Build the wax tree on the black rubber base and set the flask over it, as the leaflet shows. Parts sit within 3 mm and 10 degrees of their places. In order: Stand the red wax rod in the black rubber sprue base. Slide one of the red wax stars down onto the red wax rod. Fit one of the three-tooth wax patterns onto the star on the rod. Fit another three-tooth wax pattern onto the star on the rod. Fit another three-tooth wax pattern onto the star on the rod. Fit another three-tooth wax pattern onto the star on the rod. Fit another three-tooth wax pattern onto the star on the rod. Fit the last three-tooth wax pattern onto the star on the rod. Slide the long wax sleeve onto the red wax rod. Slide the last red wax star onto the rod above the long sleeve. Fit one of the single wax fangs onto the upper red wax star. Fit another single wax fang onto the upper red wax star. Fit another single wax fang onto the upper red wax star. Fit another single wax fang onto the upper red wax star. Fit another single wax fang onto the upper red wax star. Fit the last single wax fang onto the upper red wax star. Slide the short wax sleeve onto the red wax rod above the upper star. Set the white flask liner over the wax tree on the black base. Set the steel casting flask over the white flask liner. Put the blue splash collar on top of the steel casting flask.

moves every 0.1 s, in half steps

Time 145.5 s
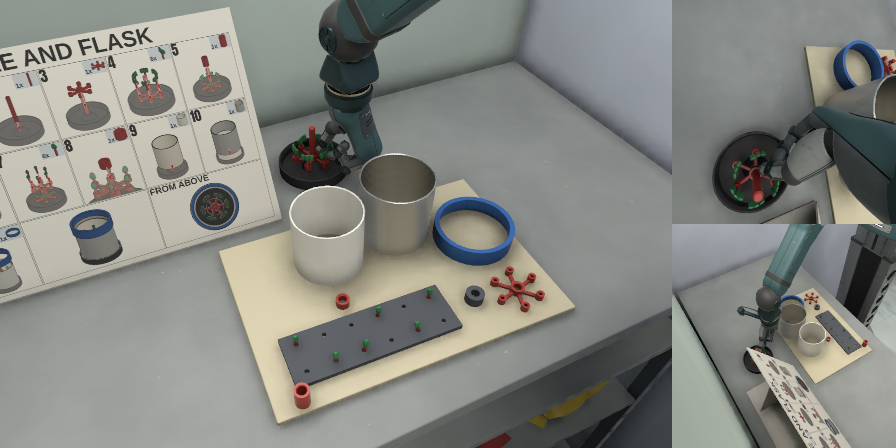C547 R496638413446579529570561463003t524522625i520539614m506540563e548525352

Rt497496500i500502502
Rt497498500
Rt498499500
hold
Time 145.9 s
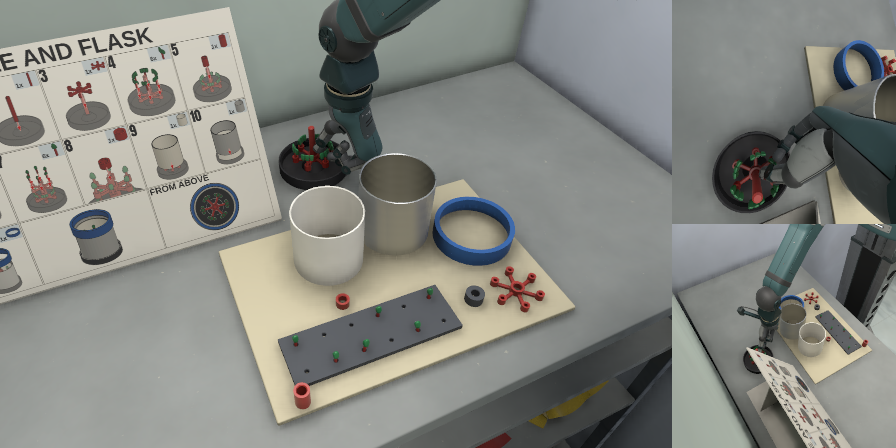C547 R496638413446579529570561463007t521518625i520541616m506540563e548525352

Rt499500500
hold
hold
R503498500t500502499
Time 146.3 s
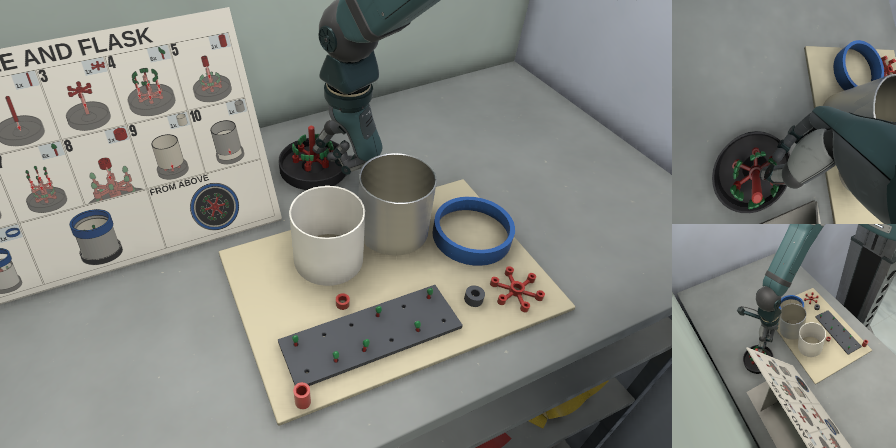C547 R496638413446579529570561463007t520518625i520541616m506540563e548525352

R504496498
R504488498
R504482498
R504476501500494500500
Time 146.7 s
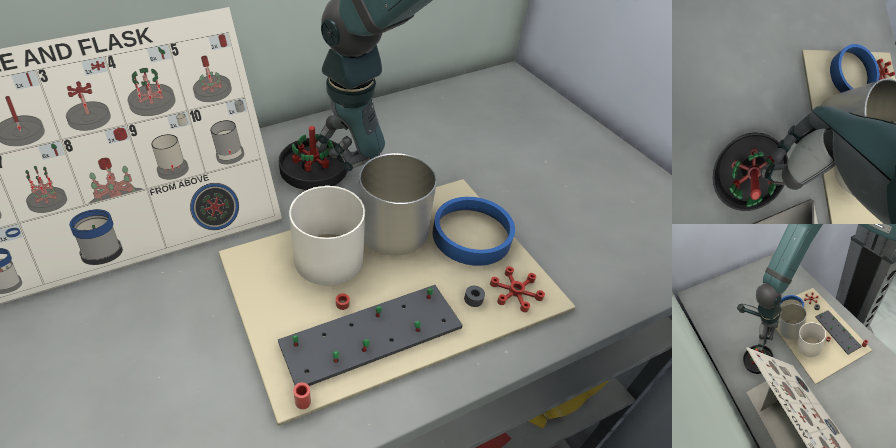C547 R497635413446579529570561464005t521520624i520541616m506540563e549522352

R506474505500484500500
R513482513502464501500
R516496521503444500500
R512502533503426500500
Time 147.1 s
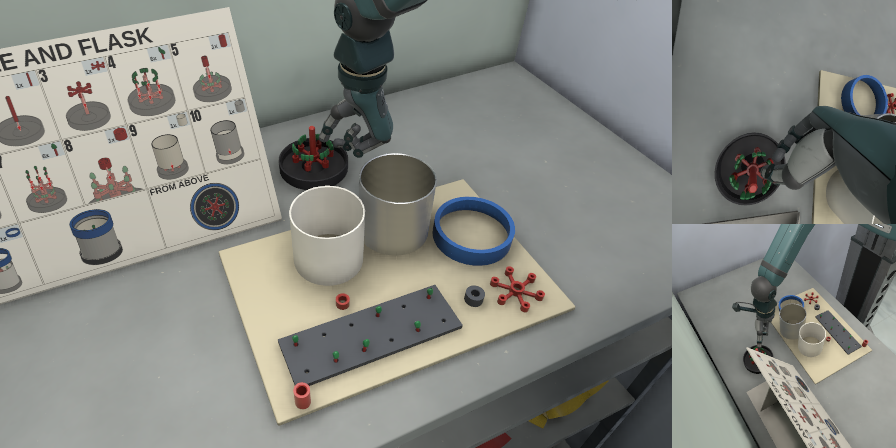C547 R499632416439579512578562487005t521520624i520541616m506540563e551519353

R505504541503420500500
R500502538504424498500
R495502532504436501500
R494504523504452501500
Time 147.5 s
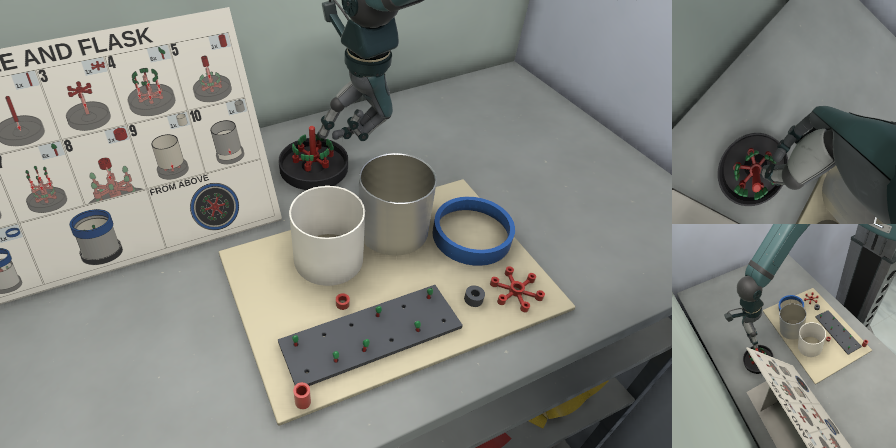C547 R499633422441579483574561529005t521520624i520541616m506540563e554528357

R496506515503468500500
R496504507500484500500
R499502502
R500500500502500501500
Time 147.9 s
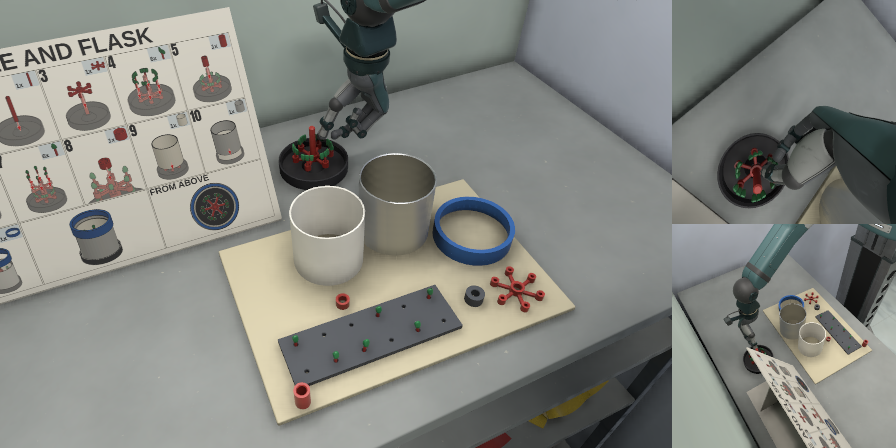C547 R498633423444579477570561537005t521520624i520541616m506540563e555533358

hold
hold
Ri500498497
hold
Ri500499498
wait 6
R500508500500496500500
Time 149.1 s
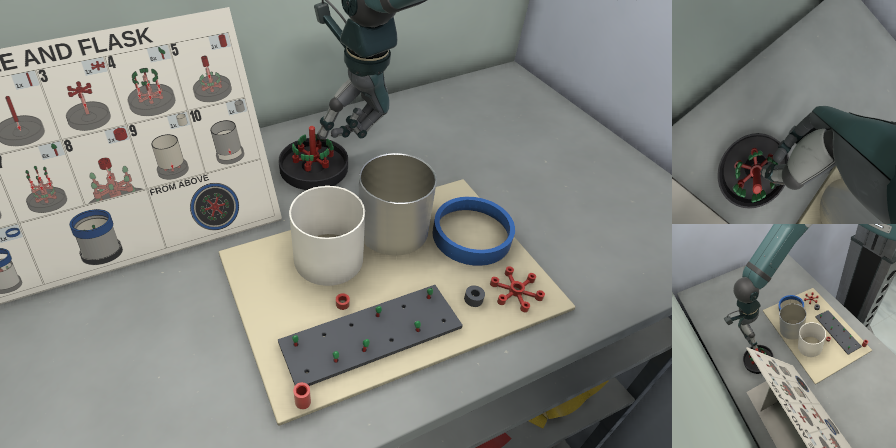C547 R498633423443579478570561537004t521520624i520539614m506540563e555532358

R500518497500494500500
R500518497
R500514500500498500500
R500512500
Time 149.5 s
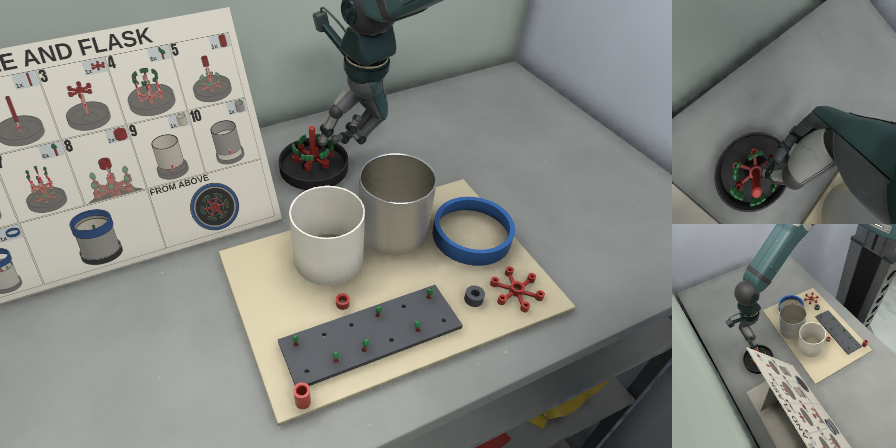C547 R498637423444579476569561539004t521520624i520539614m506540563e554535357

R500510500
hold
R500502500
hold
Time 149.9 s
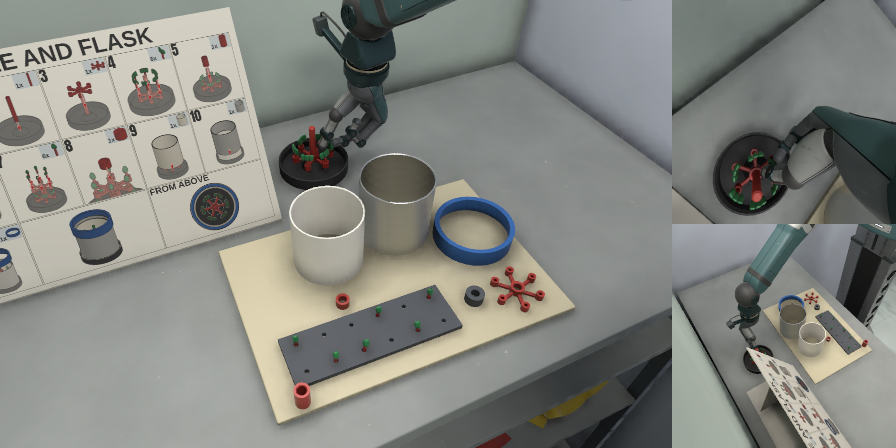C547 R498638423444579476569561539004t521520624i520539614m506540563e554537357

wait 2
Rt499502500
hold
Rt499502500
Rt500502500
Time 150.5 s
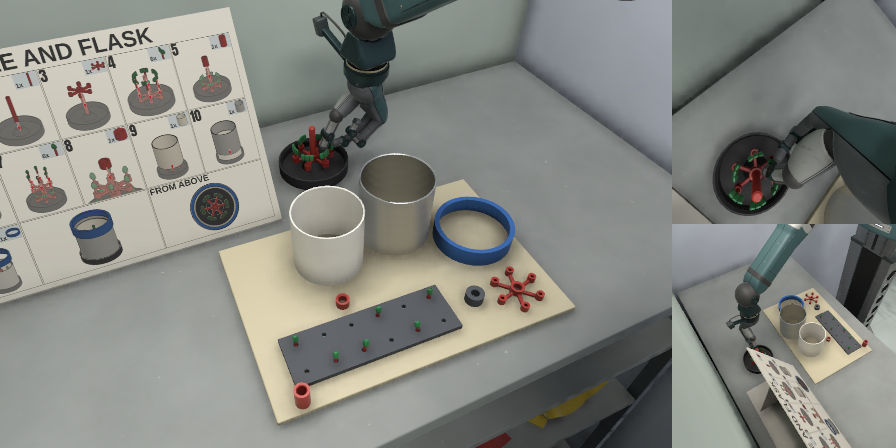C547 R498638423444579476569561539003t520522624i520539614m506540563e554537357

Rt500502500
Rt500502500
Rt500502500
Rt500502500
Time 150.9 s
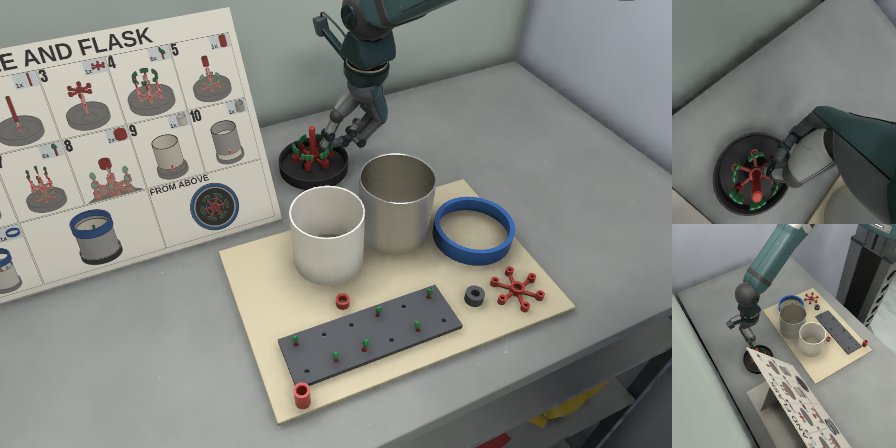C547 R498638423444579476569561539001t520524624i520540614m506540563e554537357

Rt500502500
Rt501502500
Ri500499500
hold
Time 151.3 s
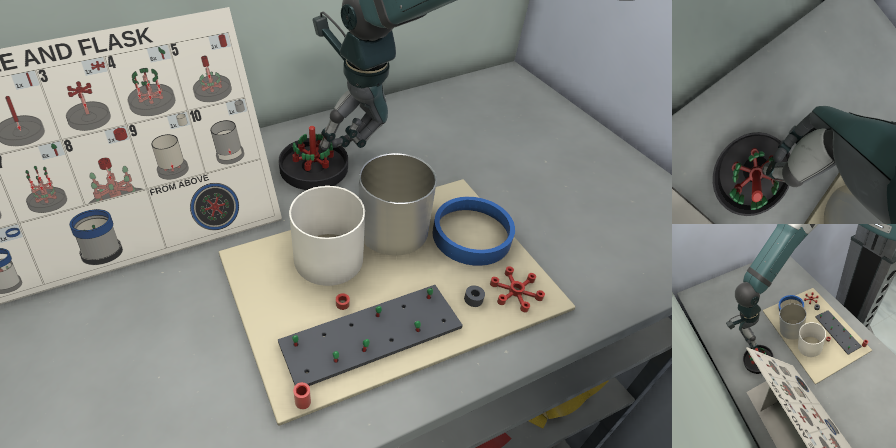C547 R498638423444579476569561539001t520524625i520540614m506540563e554537357

hold
hold
hold
hold
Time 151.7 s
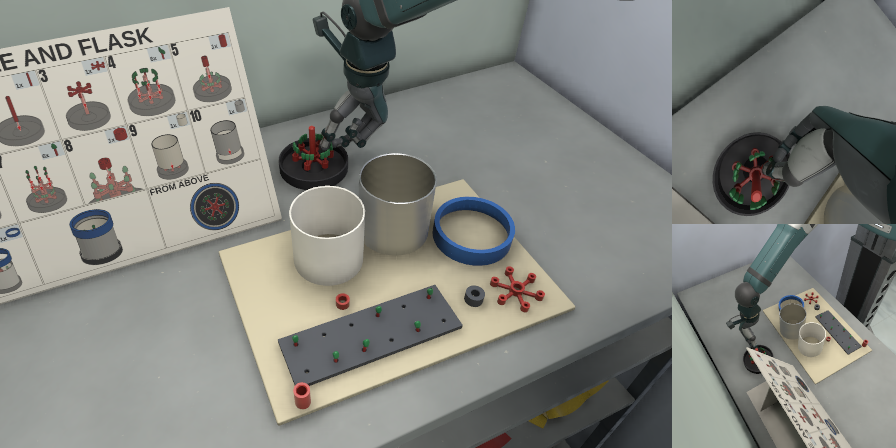C547 R498638423444579476569561539000t521525625i520540614m506540563e554537357

R501498496495510496500
R502498491491522495500
R502498488493532496500
R501498486498536499500
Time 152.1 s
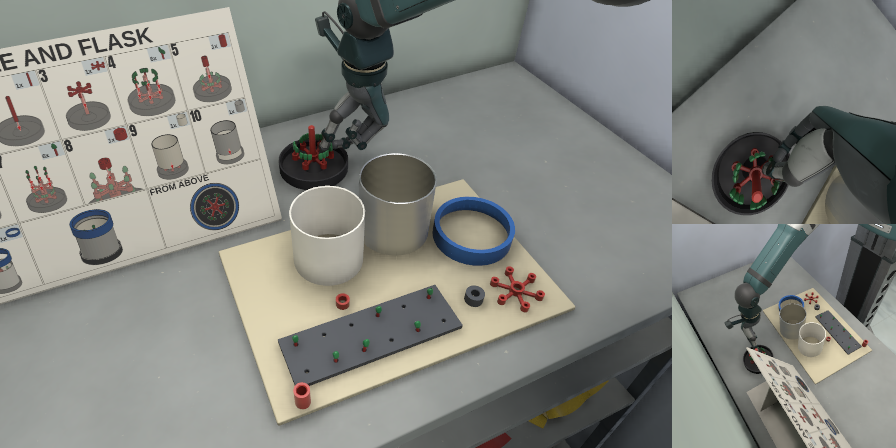C547 R498638422443580480575560527000t521525625i520540614m506540563e554537357

R501498483502536501500
R501500483502536501500
R500500482502538501500
R497500482502538501500
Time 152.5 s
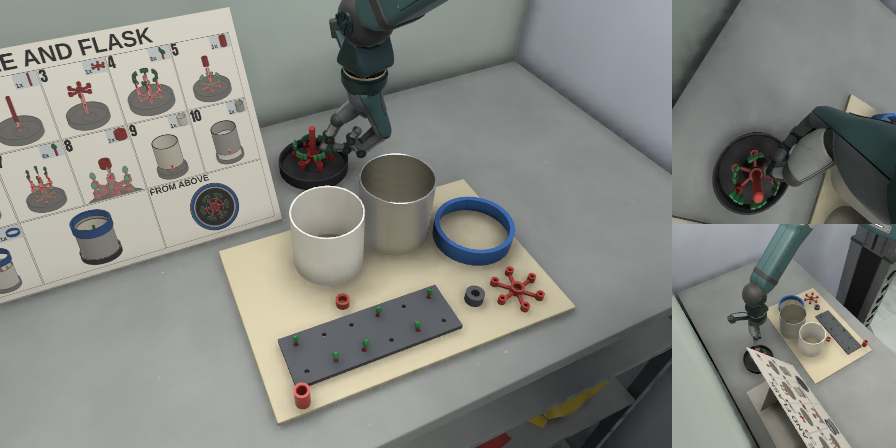C547 R498638419439579497579561506000t521525625i520540614m506540563e552530356

R495500483502536501500
R497500485499536502500
R495500483499536502500
R493500484500536503500
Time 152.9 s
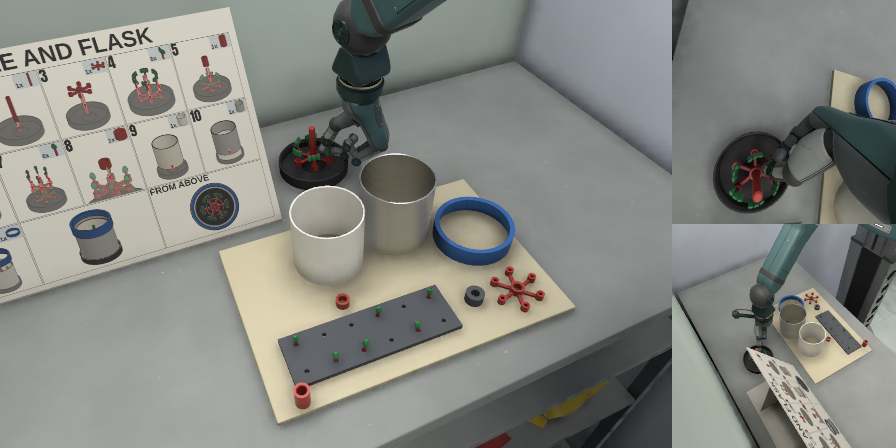C547 R497638416440578514577562485000t521525625i520540614m506540563e551526354

R493500484500538503500
R493500486500536503500
R493500489500532503500
R495500491499524502500
